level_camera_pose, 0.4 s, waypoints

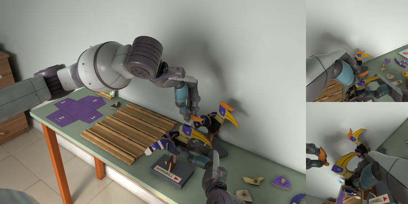R 115 559 638, -75 1 67, 66 14 74, 1, tips 21 44 153, 33 64 154, 9 68 154. L 117 414 634, 23 97 -9, -59 6 -81, 1, tips 21 -48 153, 33 -69 155, 9 -69 154. Base. Camera 697, 1 51 86, 100 -1 0
R529640410425501567566514574001t500500500i500500500m500500500 L529604408523597491441506419001t500500500i500500500m500500500 B500500500

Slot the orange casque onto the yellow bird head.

R529640410425501567566513574000t503516495i498491496m500493496 L530604408522597490441506419000t502482493i499508497m499508496 B499500500
